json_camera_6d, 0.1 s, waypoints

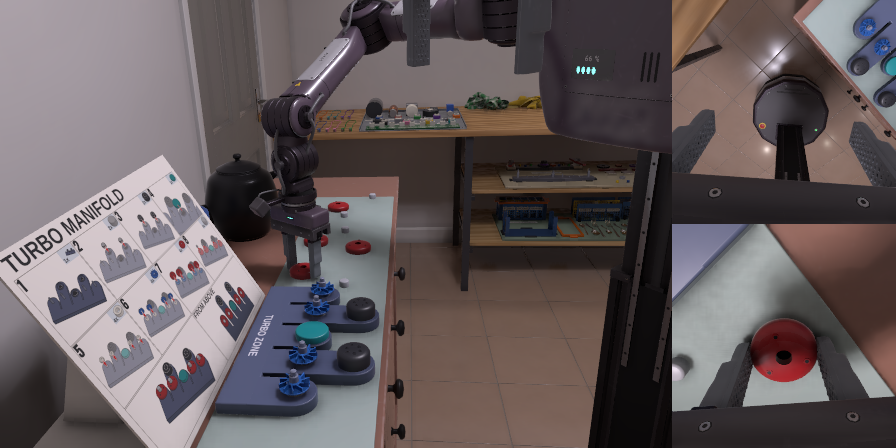R -62 81 1074, 5 93 35, -75 -20 63, 52. L 108 -139 461, 5 93 35, -56 -27 79, 110. Camera 475, -5 -93 -35
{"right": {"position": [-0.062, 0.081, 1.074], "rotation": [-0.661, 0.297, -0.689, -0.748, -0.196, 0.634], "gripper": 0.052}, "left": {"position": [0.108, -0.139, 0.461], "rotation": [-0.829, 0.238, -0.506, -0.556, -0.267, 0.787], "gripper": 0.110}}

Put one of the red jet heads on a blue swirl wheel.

{"right": {"position": [-0.064, 0.042, 1.037], "rotation": [-0.663, 0.290, -0.690, -0.748, -0.202, 0.633], "gripper": 0.047}, "left": {"position": [0.108, -0.139, 0.461], "rotation": [-0.829, 0.238, -0.506, -0.556, -0.268, 0.787], "gripper": 0.110}}
